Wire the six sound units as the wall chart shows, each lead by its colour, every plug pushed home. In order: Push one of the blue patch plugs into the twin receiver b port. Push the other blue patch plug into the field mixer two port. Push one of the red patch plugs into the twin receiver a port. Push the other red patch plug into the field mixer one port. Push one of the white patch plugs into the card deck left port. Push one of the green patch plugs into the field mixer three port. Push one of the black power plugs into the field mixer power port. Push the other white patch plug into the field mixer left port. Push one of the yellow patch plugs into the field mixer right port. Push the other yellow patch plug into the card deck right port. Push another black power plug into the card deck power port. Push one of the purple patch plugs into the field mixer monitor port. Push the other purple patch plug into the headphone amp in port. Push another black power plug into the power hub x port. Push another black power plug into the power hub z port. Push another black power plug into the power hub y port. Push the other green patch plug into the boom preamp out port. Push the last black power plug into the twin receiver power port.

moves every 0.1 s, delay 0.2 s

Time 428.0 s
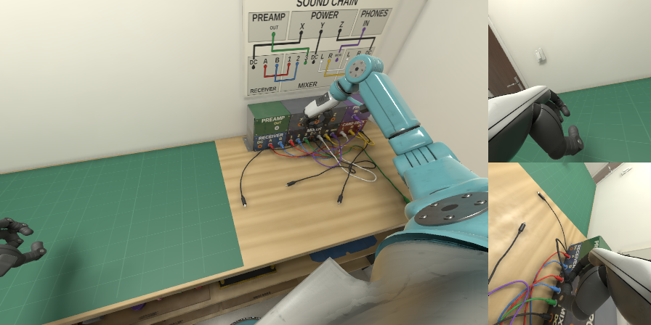C545 R566592387520594528402518509001t519535607i518557608m506545562e598570313 L391598290503588547576529441012t517472607i517434608m506456574e390582183 E467545

R497496507513483510500
R497496508514484510500
R497497508513487508500
R498498508510490506500
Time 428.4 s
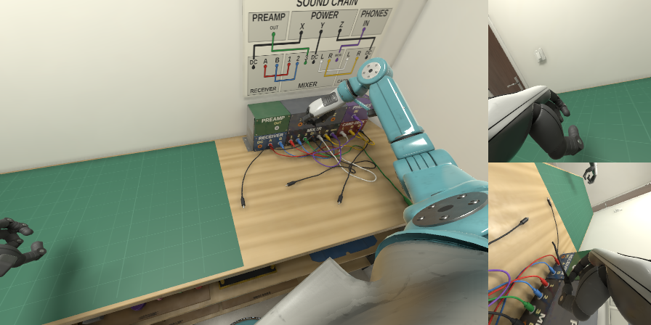C545 R563590391496588547401504484002t518535607i518557609m506546562e598573312 L391598290503588547576529441012t517472607i517434608m506456574e390582183 E467545

R497499508506494503500
R497498509503497501500
R498499508
R499500506
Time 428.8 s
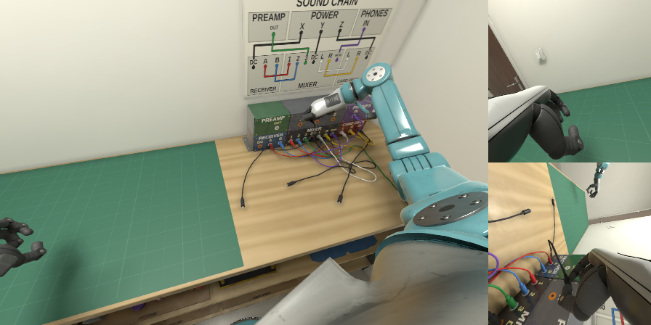C545 R562589394483580557404500472002t518535607i518557609m506546562e596575312 L391598290503588547576529441012t517472607i517434608m506456574e390582183 E467545

hold
R499500501
hold
R500500500
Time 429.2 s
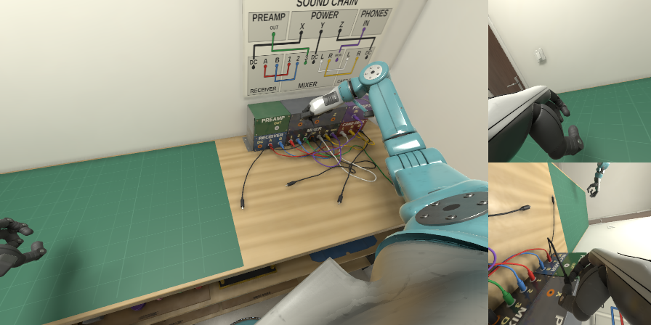C545 R561589397483580557404500471002t518535607i518557609m506546562e595573314 L391598290503588547576529441012t517472607i517434608m506456574e390582183 E467545

hold
hold
R500507500
R500514501498499500500
R500521502496499499500
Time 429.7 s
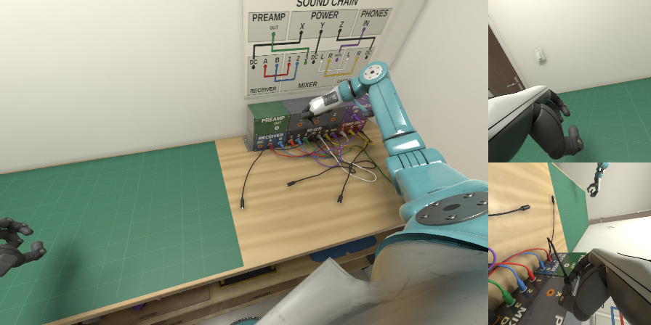C545 R561589397483580557404500472002t518535607i518557609m506546562e595573314 L391598290503588547576529441012t517472607i517434608m506456574e390582183 E467545

R499523503495499499500
R499520503496499499500
R499515503498499499500
R500509502
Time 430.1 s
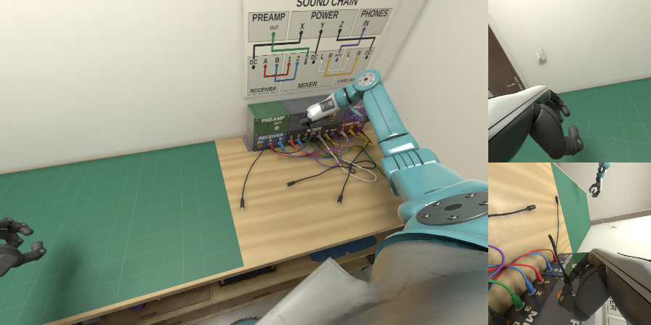C545 R561597397483583553405499470002t518535607i518557609m506546562e593574315 L391598290503588547576529441012t517472607i517434608m506456574e390582183 E467545

R500505501
R500503501
hold
hold
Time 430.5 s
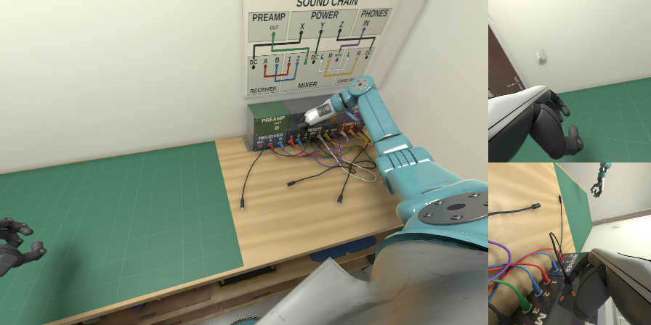C545 R561601398483584551405500469002t518535607i518557609m506546562e591574316 L391598290503588547576529441012t517472607i517434608m506456574e390582183 E467545

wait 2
R500500501
R499500502t501510495i502489493m500500501
R499500502
R499500502
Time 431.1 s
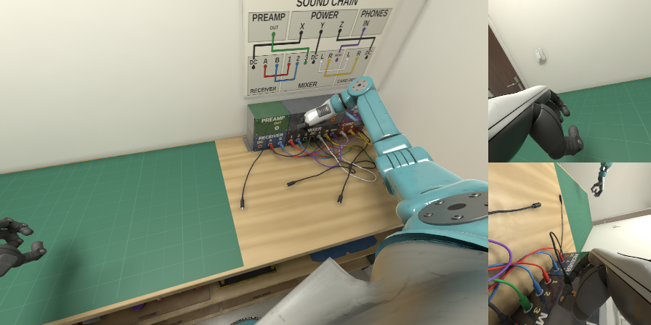C545 R561602399483584551405500470002t518535607i518557609m506546562e591574316 L391598290503588547576529441012t517472607i517434608m506456574e390582183 E467545

R499500502
R499500502
R499499502
R499499502
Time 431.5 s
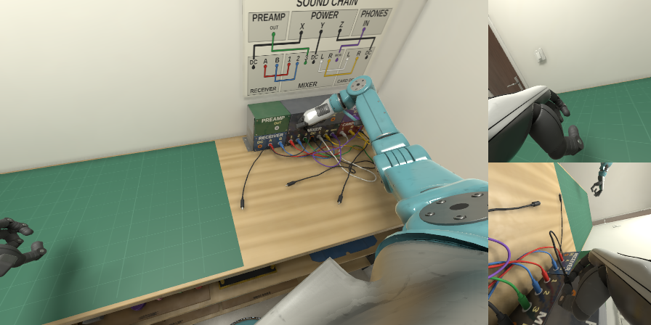C545 R560602400483584551405500470002t518535607i518557608m506546563e590574317 L391598290503588547576529441012t517472607i517434608m506456574e390582183 E467545

R500499502
R500500502
hold
Rt502512493i503488492
